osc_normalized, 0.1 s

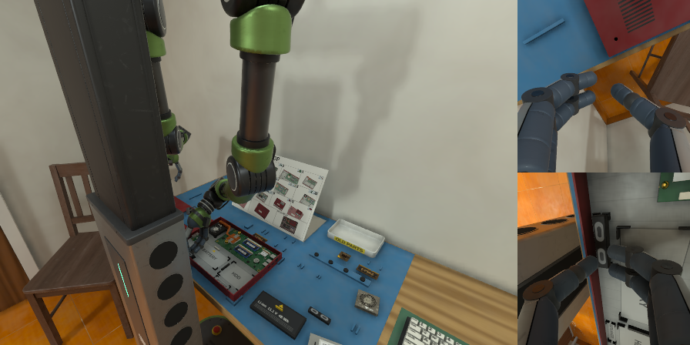R 69 106 43, -40 1 -92, 92 2 -40, 10, tips 0 -15 145, 12 13 147, -12 12 146. L 264 561 107, 0 0 -100, -87 50 0, 15, tips 0 16 146, 12 -16 147, -12 -16 146. Base. Camera -275 -534 652, 67 61 -41, 67 -74 0

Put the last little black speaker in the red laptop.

[0.000, 0.001, 0.005, 0.000, 0.000, 0.000, 0.82, 0.000, 0.000, 0.000, 0.000, 0.000, 0.000, 0.000, 0.000, 0.000, 0.000, 0.000, 0.000, 0.000, 0.000, 0.000, 0.76, 0.000, 0.000, 0.000, 0.000, 0.000, 0.000, 0.000, 0.000, 0.000, 0.000, 0.000, 0.000]
